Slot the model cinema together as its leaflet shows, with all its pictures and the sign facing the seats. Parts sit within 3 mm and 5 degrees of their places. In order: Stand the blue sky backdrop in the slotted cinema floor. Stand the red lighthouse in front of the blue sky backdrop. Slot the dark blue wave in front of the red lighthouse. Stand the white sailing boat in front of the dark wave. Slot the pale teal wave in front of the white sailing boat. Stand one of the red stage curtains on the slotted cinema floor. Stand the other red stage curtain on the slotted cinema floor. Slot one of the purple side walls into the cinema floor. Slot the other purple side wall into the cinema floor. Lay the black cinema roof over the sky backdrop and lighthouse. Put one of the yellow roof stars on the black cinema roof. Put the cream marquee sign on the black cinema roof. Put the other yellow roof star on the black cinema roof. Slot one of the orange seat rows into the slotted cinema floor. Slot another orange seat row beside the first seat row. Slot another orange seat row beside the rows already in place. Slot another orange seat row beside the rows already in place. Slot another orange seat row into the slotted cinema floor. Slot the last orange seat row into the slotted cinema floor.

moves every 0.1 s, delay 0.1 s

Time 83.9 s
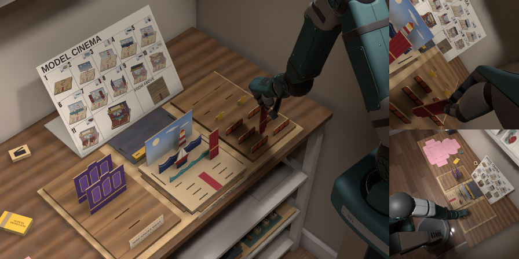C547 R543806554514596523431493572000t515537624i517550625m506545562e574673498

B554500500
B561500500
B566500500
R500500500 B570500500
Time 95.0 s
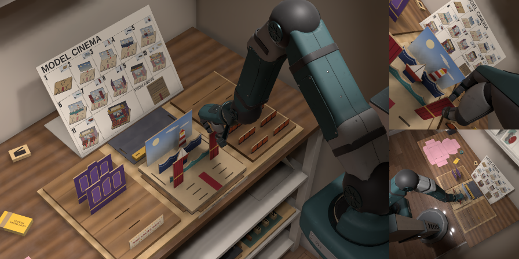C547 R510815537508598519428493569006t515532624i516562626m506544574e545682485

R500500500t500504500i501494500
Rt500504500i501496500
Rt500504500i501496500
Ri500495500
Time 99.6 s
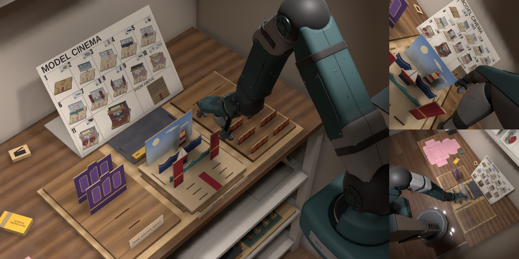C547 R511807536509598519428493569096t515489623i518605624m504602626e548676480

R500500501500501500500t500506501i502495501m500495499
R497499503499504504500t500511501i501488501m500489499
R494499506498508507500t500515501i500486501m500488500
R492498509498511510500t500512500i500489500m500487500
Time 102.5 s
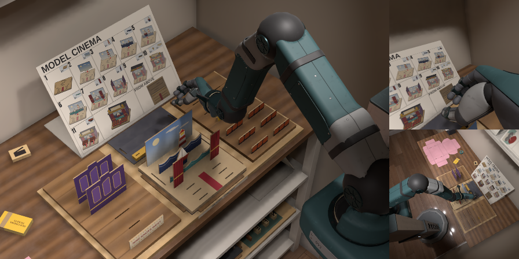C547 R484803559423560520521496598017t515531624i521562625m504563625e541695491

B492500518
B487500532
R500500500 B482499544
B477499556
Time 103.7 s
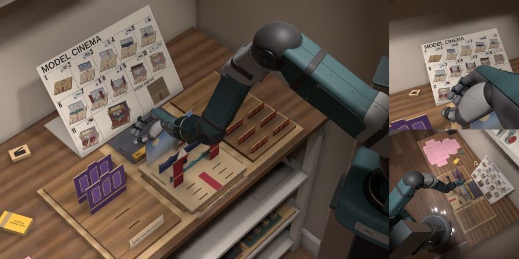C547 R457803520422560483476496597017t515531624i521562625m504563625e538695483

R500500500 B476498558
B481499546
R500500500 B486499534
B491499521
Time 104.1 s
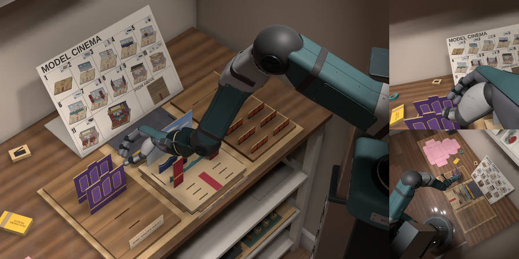C547 R452803503426560470460496592017t515531624i521562625m504563625e538695480

R500500500 B496500509
R500500501
hold
hold
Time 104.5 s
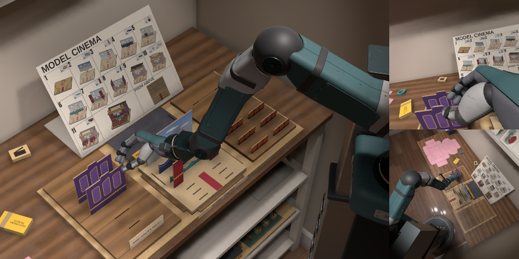C547 R451803499427560468457496590017t515531624i521562625m504563625e538695479

R499500500
R491500499
R482501497500499500500
R474502495500498500500
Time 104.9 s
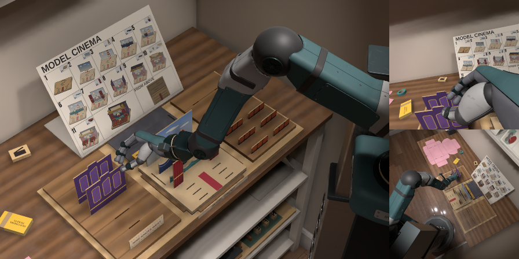C547 R449803499427560467456496590017t515531624i521562625m504563625e537696479

R472504495500498500500
R480507497
R491513498500499500500
R497518500
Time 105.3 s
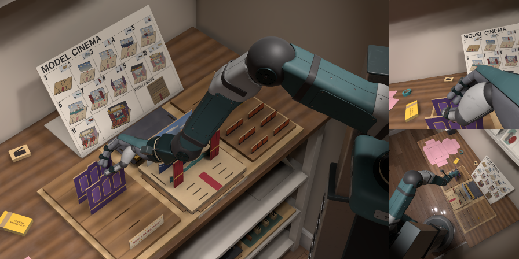C547 R440805497428560465454496589017t515531624i521562625m504563625e535701478

R499521500t500505500i500496500m500495500
R500518501
R501512501t500505500i500496500m500495500
Rt500505500i500496500m500494500
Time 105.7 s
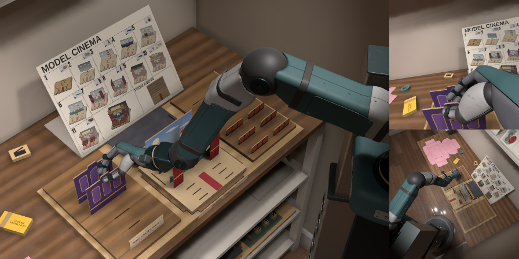C547 R439813497428560465454496589009t515535624i521559625m504559626e532708478

R501502500t500505500i500496500m500495500
Rt500505500i500495500m500494500
Rt500500499i500495500m500499499
Rt500499499i500495500
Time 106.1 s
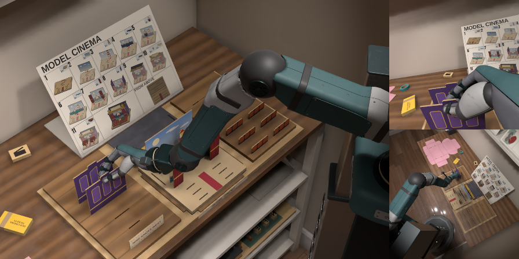C547 R439814497428560465454496589002t515538625i521555625m504555626e532709478

Rt500506498i500499499m500497498
R500499500t501511497i500498498m500495498
R500492500t501514497i500497498
R500485500t501511497m500494498
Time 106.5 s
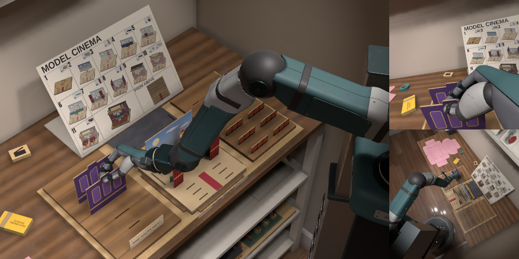C547 R439814497428560465454496589000t515539624i521553625m504555626e532709478

R501479501i500495498
R501476503t501509497
R502472507500501500500i499494497m501496498
R504469512500502500500
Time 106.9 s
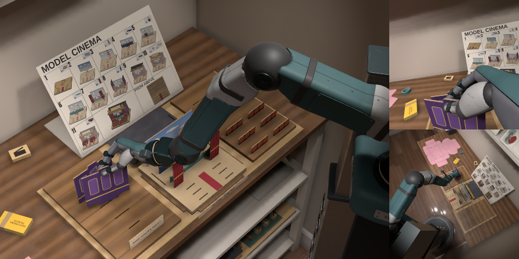C547 R439806497428560466454496589000t516540624i521554625m503553626e534702478

R506461517500503500500
R507455521500504500500
R509455526500505500500
R511460530500505500500
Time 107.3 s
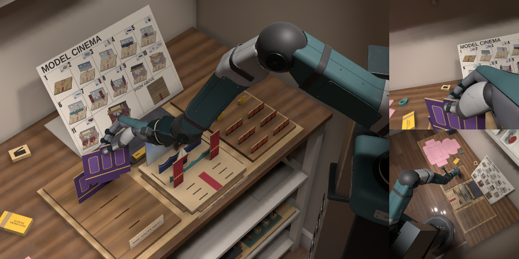C547 R441791504427560469458496590000t516540624i521554625m504553625e541690479

R512470534500506500500
R511479534500506500500
R509487528500505500500
R506491520
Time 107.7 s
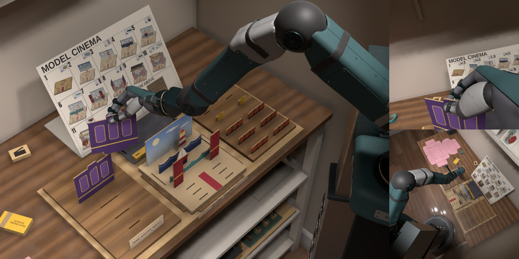C547 R446778517424560474465496594000t516540624i521554625m504553625e548681482

R504495511501502500500
hold
hold
Rt499509497i500494498m500497499
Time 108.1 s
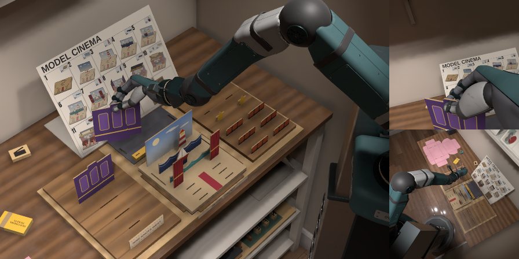C547 R448775523423560477468495595000t516540624i521554625m504553625e550680484

hold
B503500495
B509500488
R500500499500500500500 B517500478
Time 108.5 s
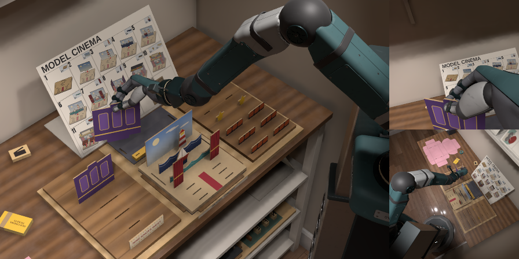C547 R448775524423560478469495595000t516540624i521554625m504554626e550680484

B524499469
R500500499 B531499460
R500500501 B537498453
B543498446
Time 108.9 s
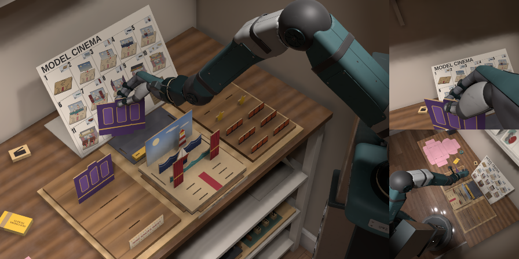C547 R451775528422560484476495597000t516540624i521554625m504554626e549680480

B548497438
B553497433
R501500501 B557496427
B561496423
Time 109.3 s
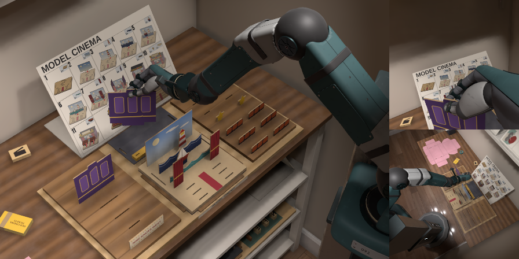C547 R458775537420560498494495600000t516540624i521554625m504554626e547680473

B563495419
R500500500500500500500 B565495417
B567495415
B567495415
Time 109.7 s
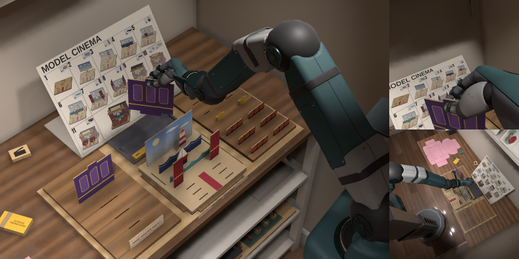C547 R470775547422560516517495598000t516540624i521554625m504554626e541680464

B567494414
B566494415
R500500501 B564495420
B561495424
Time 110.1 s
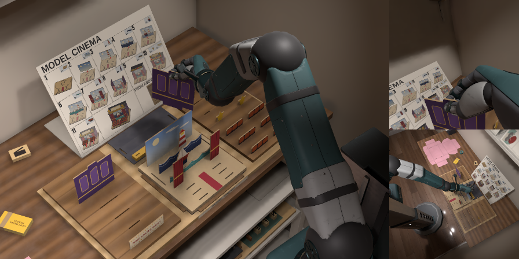C547 R487775554429560537544495590000t516540624i521554625m504554626e531680454

B557495427
B554496432
B549496439
R499500500 B544497445
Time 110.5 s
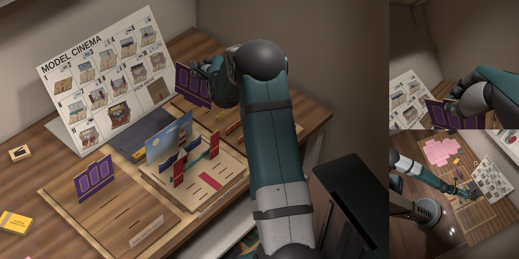C547 R499775556438560550560495580000t516540624i521554625m504554626e525680450

B538497452
B532498462
B525498470
R500500500 B518499480
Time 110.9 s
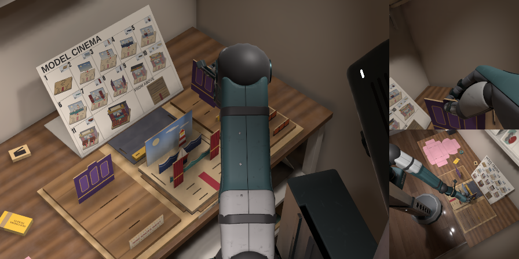C547 R508775557446560559571495570000t516540624i521554625m504554626e518680448

R500500500 B511499487
R499500500
hold
hold
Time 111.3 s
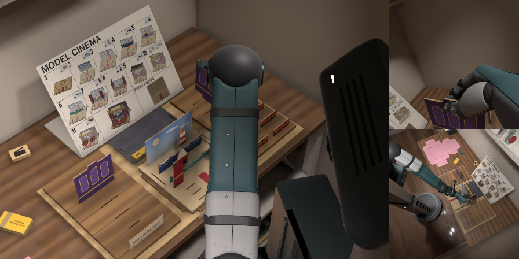C547 R509775556448560561573495568000t516540624i521554625m504554626e516680447

hold
R500500500500500500500
hold
hold
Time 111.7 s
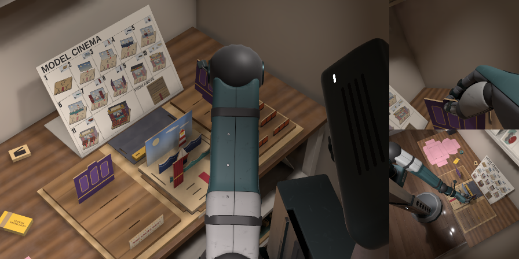C547 R510775556448560561573495568000t516540624i521554625m504554626e516680447

hold
hold
R500501500 B500500500
R500507499
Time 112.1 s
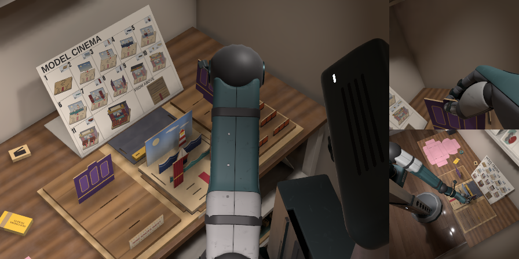C547 R510775556448560561574495568000t516540624i521554625m504554626e516680447

R499515497
R499525495500499499500
R498534494
R498544493500499499500
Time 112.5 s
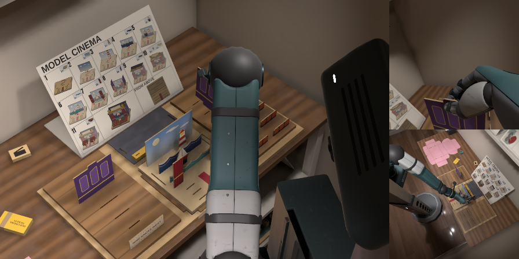C547 R510783555448561560573495568000t516540624i521554625m504554626e516683449

R497549492500499499500
R496545491500499499500
R495537491500499499500
R496526493
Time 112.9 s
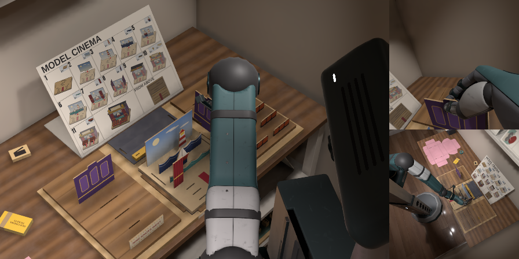C547 R508803551448562559572494569000t516540624i521554625m504554626e515698457

R497518495
R498511498500500500500
R499506499
hold
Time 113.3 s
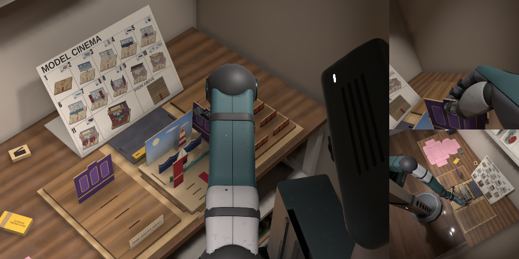C547 R507809550448561559571494570000t516540624i521554625m504554626e515702459

hold
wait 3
R500501499
R500502499
R500504500
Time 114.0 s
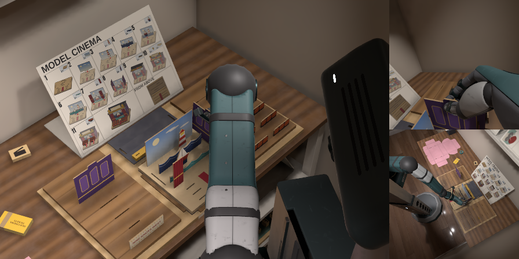C547 R507809550448561559571494570000t516540624i521554625m504554626e515702459

R500504500
hold
hold
hold
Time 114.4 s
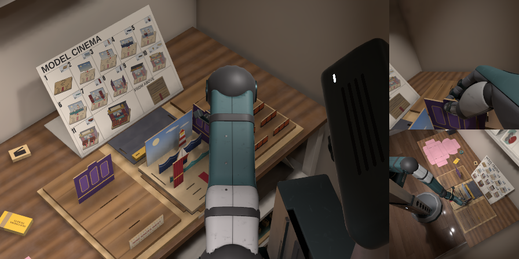C547 R507810550448561559571494570000t516540624i521554625m504554626e515703460

R500501501500500499500
R499503501499499499500
R499504501499499498500
R498503501
R498503501500499498500
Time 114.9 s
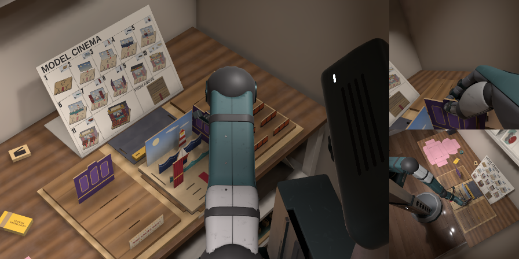C547 R507812550448563558570493571000t516540624i521554625m504554626e515704460

R498503501499499498500
hold
R499500500
R499500499500500500500
hold
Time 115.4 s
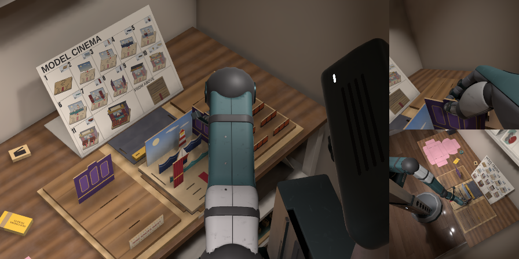C547 R506813551449564557569492572000t516540624i521554625m504554626e515705460

Rt500507497i500495498m500498499
Rt500502499i500498499m500499499
Rt500499500i500501500m500501500
Rt500497500i500504500m500503500
Rt500495500i500505500m500505500
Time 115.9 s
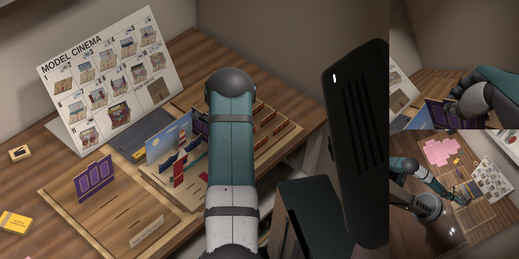C547 R506813550449564557569492572001t516539624i521555625m504554626e515705460

Rt499492500i500508500m500508500
Rt499494500i500504501m500506500
Rt500497500
R500498500
